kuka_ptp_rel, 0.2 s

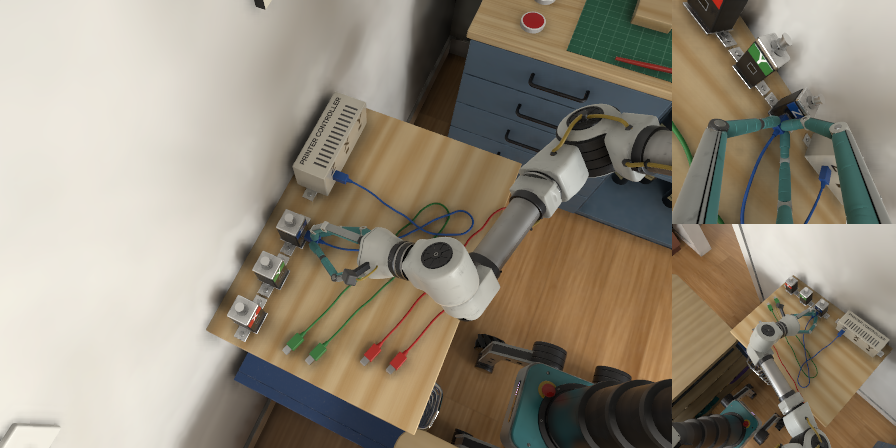R joints 46 27 -77 106 -6 -83 145, 682 -51 40, 82 -9 -56, 16 -91 39, 6, tips 0 -13 198, 1 1 194, -12 8 199. Torso joints 396. Camera 453 226 931, 21 -33 -92, -92 -39 -7

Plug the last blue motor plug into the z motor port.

PTP_REL {A1 0.06, A2 -0.03, A3 0.10, A4 -0.22, A5 0.11, A6 0.19, A7 -0.09}
GRIP(6.6)
